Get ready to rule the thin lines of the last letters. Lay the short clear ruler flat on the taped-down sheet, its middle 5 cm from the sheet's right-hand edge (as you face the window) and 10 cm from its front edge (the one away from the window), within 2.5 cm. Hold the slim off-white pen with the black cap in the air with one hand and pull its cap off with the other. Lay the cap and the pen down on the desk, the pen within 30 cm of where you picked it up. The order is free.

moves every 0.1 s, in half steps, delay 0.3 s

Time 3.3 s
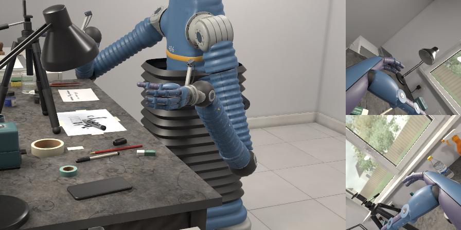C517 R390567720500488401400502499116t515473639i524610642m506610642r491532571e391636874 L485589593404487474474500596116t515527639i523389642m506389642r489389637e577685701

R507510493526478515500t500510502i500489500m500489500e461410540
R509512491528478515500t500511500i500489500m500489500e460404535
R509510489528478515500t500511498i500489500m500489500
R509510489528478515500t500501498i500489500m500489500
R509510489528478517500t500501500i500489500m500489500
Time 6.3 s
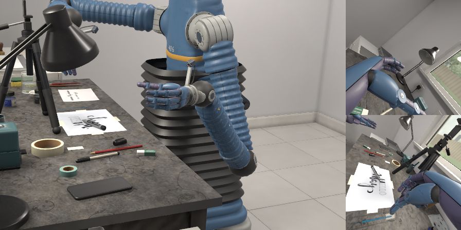C517 R408602703514597478482481404043t515513644i524571642m506571642r491532570e365552854 L485589593404487474474500596116t515527639i523389642m506389642r489389637e577685701

R517528492499472524500
R515526492499472524500e499492476
R515526492499472526500e501488472
R517526494497472526500e501490476
R515522494497474524500e501490478
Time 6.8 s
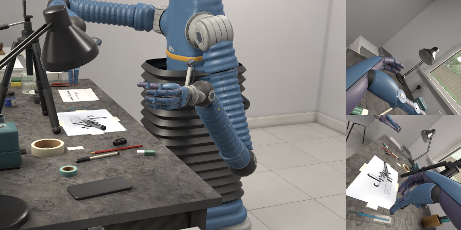C517 R411610700497598479513479403043t515513644i524571642m506571642r491532570e364552848 L485589593404487474474500596116t515527639i523389642m506389642r489389637e577685701

R511522495500480518500e498500482
R508510497501488512500e500500484
R506504501499494506500e501498490
hold
hold
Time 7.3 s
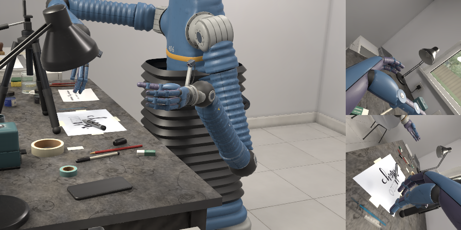C517 R413617698482595475538483409043t515513644i524571642m506571642r491532570e364549842 L485589593404487474474500596116t515527639i523389642m506389642r489389637e577685701

L500496502
hold
hold
hold
R502494504
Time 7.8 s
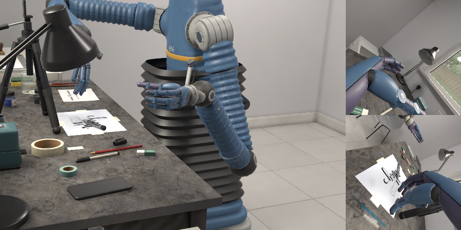C517 R414618697479594474542485411043t515513644i524571642m506571642r491532570e364549841 L485589593404487474474500596116t515527639i523389642m506389642r489389637e577685701

hold
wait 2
R495526505500498500500
R489554509
R487566511500498500500
R491554507500498502500
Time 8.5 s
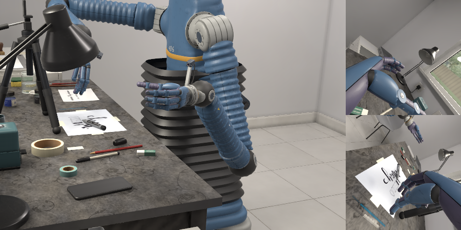C517 R414617698480594474542485411043t515513644i524571642m506571642r491532570e364549841 L485589593404487474474500596116t515527639i523389642m506389642r489389637e577685701

R498540504
R502526502
R500510502
hold
hold
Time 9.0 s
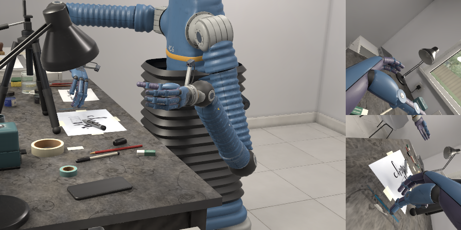C517 R412632699479594474544485411043t515513644i524571642m506571642r491532570e364559843 L484589593404487474474500596116t515527639i523389642m506389642r489389637e577685701

Rt500498500
R502500502t500497500
R511500507
R525500513
R544500523e500516502
R557500529
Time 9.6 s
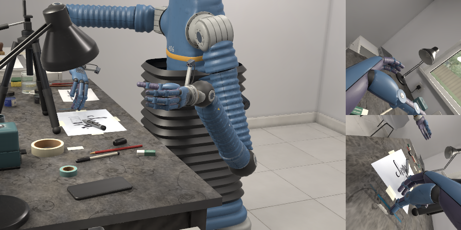C517 R412633699479594474544486411043t514512644i524571642m506571642r491532570e364560842 L485589593404487474474500596116t515527639i523389642m506389642r489389637e577685701

R565498532t503500500
R565500532t504500500
R567500532t504501500
R569500532e501528492
R569500532t504500500e501526488
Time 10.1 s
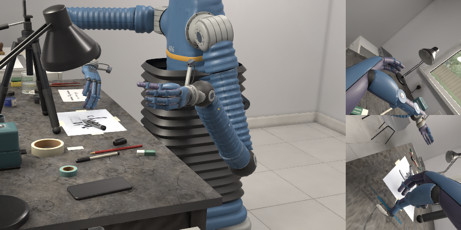C517 R424633705479594474544486411045t513510644i524571642m506571642r491532570e364564843 L485589593404487474474500596116t515527639i523389642m506389642r489389637e577685701

R567500530
R552500524
R534500518
R517500512
Rt503499500
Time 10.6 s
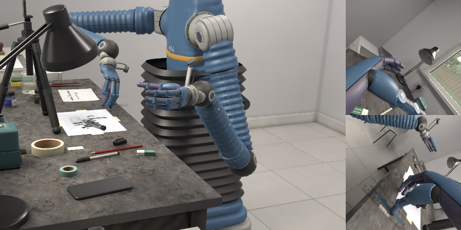C517 R441633712479594474544486411044t514512644i524571642m506571642r491532570e364571840 L485589593404487474474500596116t515527639i523389642m506389642r489389637e577685701

Rt503499500
R502500502
hold
hold
Rt502499500
R500494502t500503500i500497500m500497500
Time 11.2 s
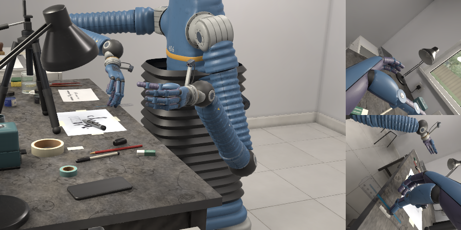C517 R444633714479594474544486411044t516512644i524571642m506571642r491532570e364573839 L485589593404487474474500596116t515527639i523389642m506389642r489389637e577685701

R502482502t499505500i500495500m500495500
R506476501508498503500
R512480501521498507500t499505500i500495500m500495500
R518486500531498512500t500501500i500499500m500499500e505412420
R522492503535498514500t500512501i499495499m500495499r500500499e515410407
R522494503535498514500t500501500i500499500m500499500r500499500e521418406
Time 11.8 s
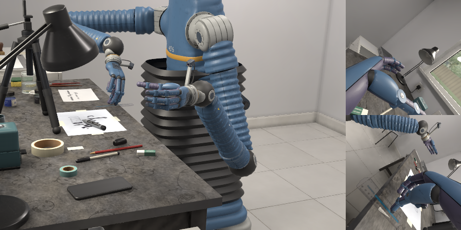C517 R445630714478595478545490411034t515517644i524566642m506566642r491532570e364569838 L485589593404487474474500596116t515527639i523389642m506389642r489389637e577685700

R520494500535498514500t500506500i500498499m500497499r500500499
R522496503537496512500t501515499i499493498m500492497r500501497 L502496504
R522494503537496514500t500498500i500500501m500500501r500500501
R522494503535498514500
R522496501535498514500r500499502
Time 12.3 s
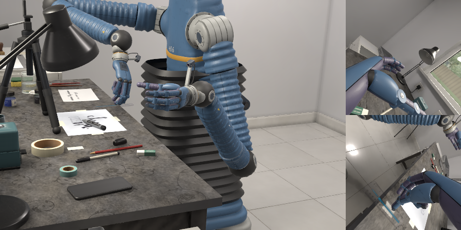C517 R449630715468595505546520413025t515523645i523562642m506562642r491531570e368548815 L485589593404487474474500596116t515527639i523389642m506389642r489389637e576685700

R522498501537496514500
R522498503537496514500
R522498503537498514500e542500418
R520498502537498514500e533540425
R520500502537498514500e524574432
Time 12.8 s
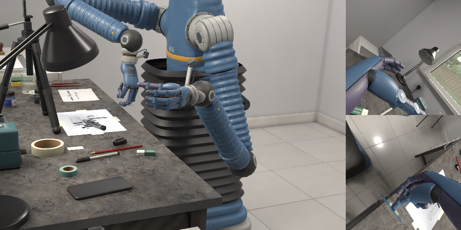C517 R454629716456583534544552427026t515521645i523562643m506562642r491531571e377536792 L485589593404487474474500596116t515527639i523389642m506389642r489389637e576685700

R522500505535496514500e526594435
R520506504533496514500e525594443
R516512504529498511500e526584451
R509522505519498508500e515588472
R503542506e505612495
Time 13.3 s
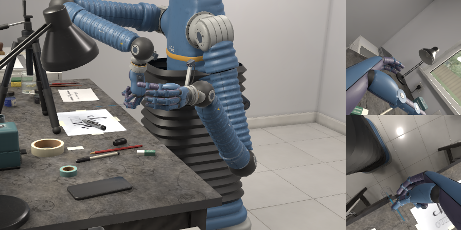C517 R459628718445560559537580453027t515521645i523562643m506562643r491531570e385547774 L485589593404487474474500596116t515527639i523389642m506389642r489389637e576685701

R494542513502500502500e496612514
R489524525e489580525
R489508529e487538525
R489500529
R491498521
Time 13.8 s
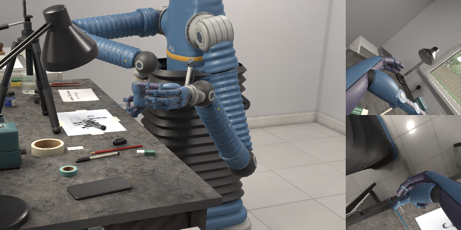C517 R460635720442550565533587463027t515521645i523562643m506562643r491531570e387573769 L485589593404487474474500596116t515527639i523389642m506389642r489389637e576685700

hold
hold
hold
Rt500503500i500496500m500496500
Rt500504500i500494500m500494500
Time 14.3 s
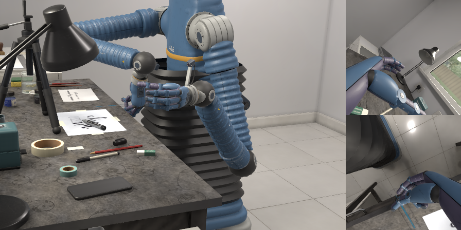C517 R457637725442550565533587463027t515521645i523562643m506562643r491531570e385577774 L485589593404487474474500596116t515527639i523389642m506389642r489389637e576685701

hold
Rt500504500i500494500m500494500
Ri500494500m500494500
Rt500503499i500494499m500494499
Rt500503499i500494499m500494499
Rt500504500i500495500m500494500
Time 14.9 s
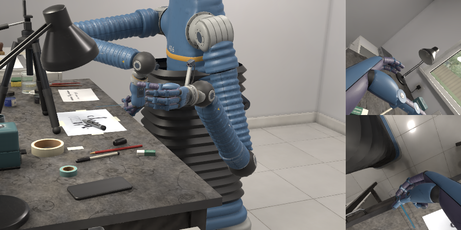C517 R457637725442550565533587463017t515524645i523557643m506557643r491531570e385577774 L485589593404487474474500596116t515527639i523389642m506389642r489389637e576685701

Rt500505499i500496500
Rt500505499i500497500m500497500
Rt500501500i500499499m500499499
Rt500503500i499497498m500497497r500501499
Rt500507500i498495498m500495497r500500496
